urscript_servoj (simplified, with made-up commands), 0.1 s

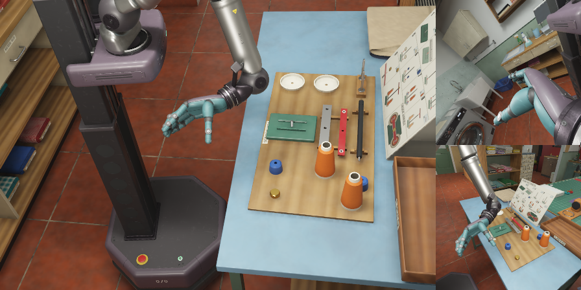R joints 17 55 -12 104 -52 85 -124, 256 -349 269, -32 -91 -26, -95 32 6, 96, tips 15 -12 123, 21 106 124, 4 106 125, -13 107 122, -28 104 102. Torso joints 871. Base. Camera 466 -1250 1186, -10 68 -73, 99 3 -11
servoj([0.3047, 0.9655, -0.2054, 1.8191, -0.9143, 1.4802, -2.1724])
rq_move(0)
set_thumb([0.015, -0.012, 0.123])
set_index([0.021, 0.106, 0.124])
set_middle([0.004, 0.106, 0.125])
set_ring([-0.013, 0.107, 0.122])
set_little([-0.028, 0.104, 0.102])
set_torso([0.871])
set_base([0.000, 0.000, 0.0000])

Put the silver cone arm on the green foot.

servoj([0.3003, 0.9596, -0.2045, 1.8296, -0.9126, 1.4796, -2.1653])
set_base([0.002, -0.004, -0.0001])
